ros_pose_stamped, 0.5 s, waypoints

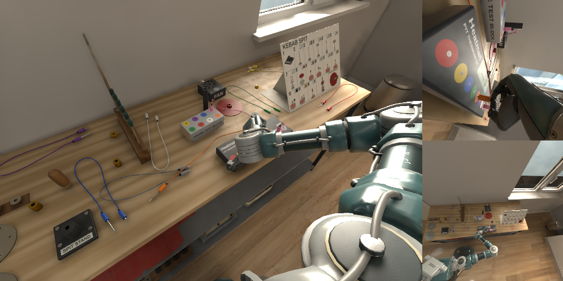R 435 -455 71, -8 -81 -58, 99 -11 2, 0, tips 15 40 105, 18 56 109, 6 45 63, -10 43 56, -22 41 51. Base. Camera 113 -39 595, 57 -33 -75, -51 -86 0
pose: {position: {x: 0.4350, y: -0.4548, z: 0.0710}, orientation: {x: 0.667, y: 0.587, z: -0.335, w: 0.313}}
gripper: {position: 0.0000}
thumb: {thumb_x: 0.0151, thumb_y: 0.0399, thumb_z: 0.1047}
index: {index_x: 0.0185, index_y: 0.0558, index_z: 0.1085}
middle: {middle_x: 0.0065, middle_y: 0.0453, middle_z: 0.0627}
ring: {ring_x: -0.0098, ring_y: 0.0428, ring_z: 0.0560}
little: {little_x: -0.0216, little_y: 0.0412, little_z: 0.0511}
base: {forward: 0.0000, left: 0.0000, turn_left: 0.000}

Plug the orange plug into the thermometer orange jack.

pose: {position: {x: 0.4306, y: -0.4556, z: 0.0475}, orientation: {x: 0.662, y: 0.593, z: -0.344, w: 0.303}}
gripper: {position: 0.0004}
thumb: {thumb_x: 0.0214, thumb_y: 0.0636, thumb_z: 0.0865}
index: {index_x: 0.0257, index_y: 0.0273, index_z: 0.0860}
middle: {middle_x: 0.0065, middle_y: 0.0446, middle_z: 0.0624}
ring: {ring_x: -0.0100, ring_y: 0.0430, ring_z: 0.0558}
little: {little_x: -0.0209, little_y: 0.0404, little_z: 0.0517}
base: {forward: 0.0001, left: 0.0001, turn_left: 0.000}
